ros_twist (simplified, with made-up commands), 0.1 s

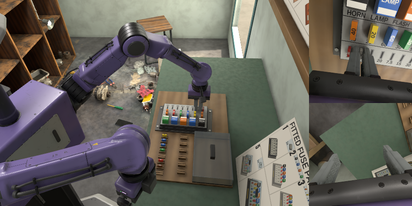R 489 3 293, 0 0 -100, 0 100 0, 94. L 432 580 62, 0 0 -100, -95 -32 0, 10. Base. Camera 701 -223 905, -39 61 -69, 88 47 -7

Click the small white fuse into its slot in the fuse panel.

right_twist: {linear: {x: 0.000, y: 0.000, z: 0.000}, angular: {x: 0.00, y: 0.00, z: 0.00}}
right_gripper: {position: 0.094}
left_twist: {linear: {x: 0.000, y: 0.000, z: 0.000}, angular: {x: 0.00, y: 0.00, z: 0.00}}
left_gripper: {position: 0.015}
cmd_vel: {linear: {x: 0.000, y: 0.000}, angular: {z: 0.00}}
